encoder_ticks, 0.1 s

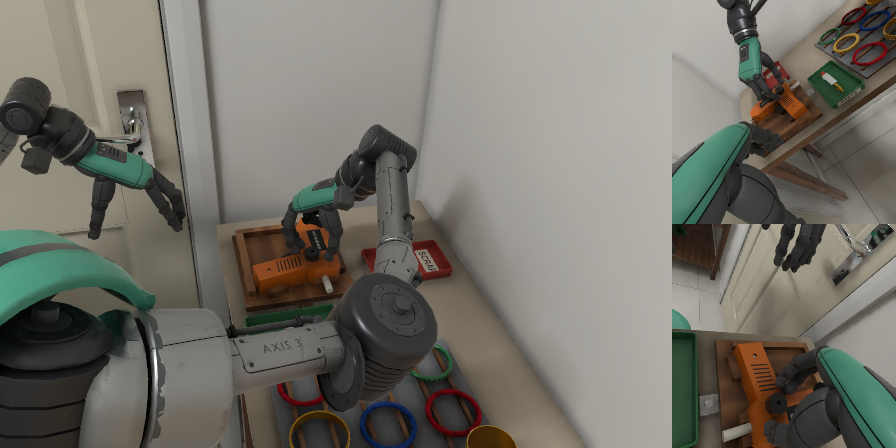R joints 75 31 -62 68 99 -82 -66, 564 -103 65, -2 -1 -100, -12 99 0, 39, tips 15 20 125, 24 73 126, 6 74 126, -10 40 66, -21 39 59. L joints 28 28 -18 138 46 -101 6, 392 97 129, 0 0 -100, -73 69 0, 96, tips 15 12 123, 21 -106 124, 4 -106 125, -13 -107 122, -28 -104 102. Torso joints 233. Base. Camera -71 -519 659, 70 41 -58, 53 -85 3
2896,2397,1343,2817,3180,1120,1292,39,15,20,125,24,73,126,6,74,126,-10,40,66,-21,39,59,2362,2362,1844,3616,2568,894,2114,96,15,12,123,21,-106,124,4,-106,125,-13,-107,122,-28,-104,102,233,0,0,2048

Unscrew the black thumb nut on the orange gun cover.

2857,2499,1326,3002,3069,1297,1644,39,15,20,125,24,73,126,6,74,125,-10,40,66,-21,39,59,2360,2362,1844,3615,2567,896,2113,96,15,12,123,21,-106,124,4,-106,125,-13,-107,122,-28,-104,102,234,0,0,2048
